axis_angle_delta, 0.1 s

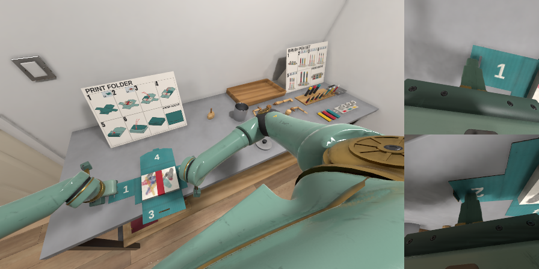R 393 -169 17, 46 -23 -86, 23 96 -14, 0. L 477 180 22, 34 6 -94, -23 -96 -14, 0. Base. Camera 126 -42 582, 55 -35 -76, -54 -84 0

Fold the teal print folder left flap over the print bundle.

right position: 0.1 0.0 -0.5; rotation: 0.29 0.95 -0.10 0.2
left position: -0.4 1.9 -0.2; rotation: -0.83 0.56 0.00 0.5
base: 0.0 0.0 0.0
